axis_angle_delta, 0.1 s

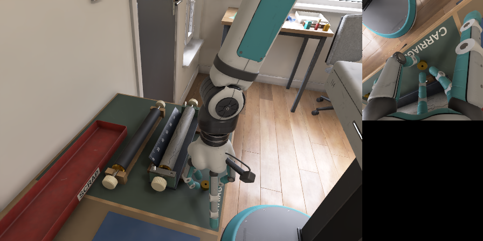R 414 154 29, 0 0 -100, 100 1 0, 33, tips 0 -24 146, 107 -35 134, 14 20 147, -15 20 147, -105 -34 136. Base. Camera 398 515 495, 19 -77 -61, -96 -27 4

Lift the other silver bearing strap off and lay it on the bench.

position: 0.1 0.1 3.6; gripper: 3.8; thumb: 0.0 -0.3 0.0; index: 0.5 -0.1 -0.5; middle: 0.2 0.2 0.0; ring: -0.1 0.2 0.0; little: -0.7 -0.2 -0.5
base: 0.0 0.0 0.0
